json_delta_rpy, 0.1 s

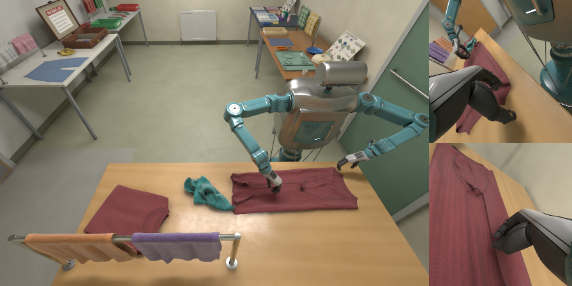R 489 -310 853, 0 0 -100, 65 76 0, 6, tips 15 36 124, 21 57 125, 4 57 126. L 345 165 846, 0 1 -100, -4 100 1, 66, tips 15 -6 124, 21 -87 126, 4 -87 125. Base. Camera 1057 -617 1793, -70 -1 -72, 0 100 -1

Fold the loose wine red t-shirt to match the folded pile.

{"right": {"position": {"x": 0.0, "y": 1.2, "z": 0.2}, "grip": 0.07, "thumb": {"thumb_x": 0.1, "thumb_y": -1.0, "thumb_z": 0.0}, "index": {"index_x": 0.0, "index_y": 1.1, "index_z": 1.1}}}
